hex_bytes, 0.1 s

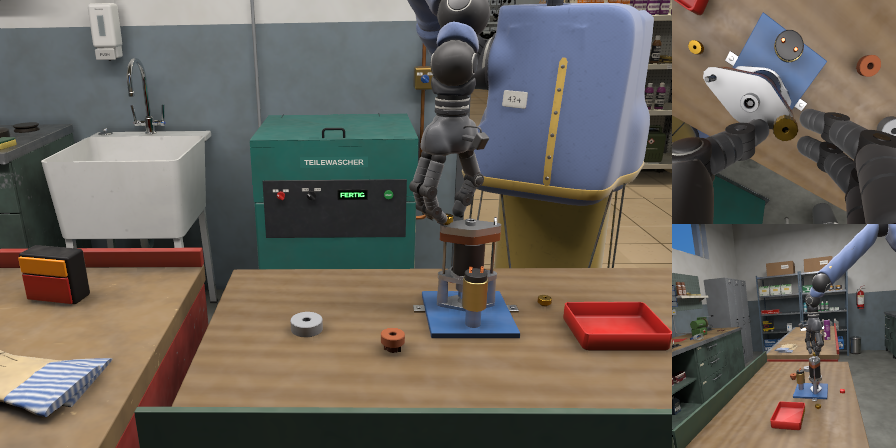R 201 366 1074, 0 100 0, -88 0 -48, 29, tips 0 -27 176, 15 25 178, -15 25 178. Base. Camera 578, -1 34 94, 100 2 0

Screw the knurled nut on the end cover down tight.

7FC802806800800800CF9800800800800800800800800800800800800
